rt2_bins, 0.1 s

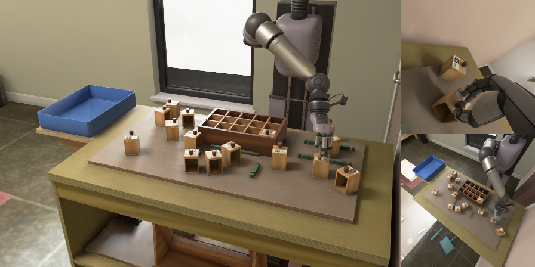R 534 194 98, 0 0 -100, 94 35 0, 24, tips 13 22 104, 20 59 105, 5 58 105, -9 34 55. Base. Camera 1660 297 721, -81 -37 -46, -40 92 -3

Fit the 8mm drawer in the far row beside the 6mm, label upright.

0 128 129 130 128 128 128 188 128 128 128 128 128 128 128 128 128 128 128 128 128 128 128
